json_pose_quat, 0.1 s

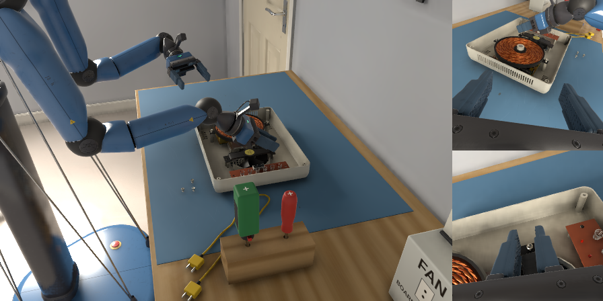R 655 -161 62, 81 -8 -57, -10 -99 0, 23. L 486 179 139, 34 -87 -35, -93 -36 0, 94. Base. Camera 322 -1040 690, 18 80 -57, 97 -24 -3
{"right": {"position": [0.655, -0.161, 0.062], "rotation": [0.022, 0.886, -0.046, 0.461], "gripper": 0.023}, "left": {"position": [0.486, 0.179, 0.139], "rotation": [0.321, 0.677, -0.464, 0.473], "gripper": 0.094}, "base": [0.000, 0.000, 0.000]}

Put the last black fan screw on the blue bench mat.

{"right": {"position": [0.654, -0.160, 0.054], "rotation": [0.025, 0.885, -0.045, 0.463]}}
